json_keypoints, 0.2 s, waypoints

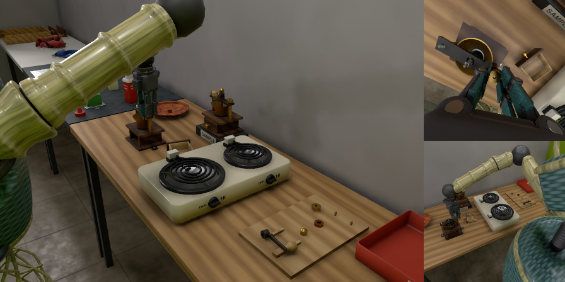R 677 159 152, 1 1 -100, 15 -99 -1, 22. Base. Camera 22 -1004 667, 57 69 -44, 77 -64 -1
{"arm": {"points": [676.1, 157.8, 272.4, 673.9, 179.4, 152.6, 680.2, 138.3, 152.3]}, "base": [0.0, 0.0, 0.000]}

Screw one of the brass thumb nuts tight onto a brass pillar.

{"arm": {"points": [675.8, 158.0, 272.9, 678.3, 168.7, 153.0, 675.6, 148.9, 152.8]}, "base": [0.6, 0.0, -0.001]}
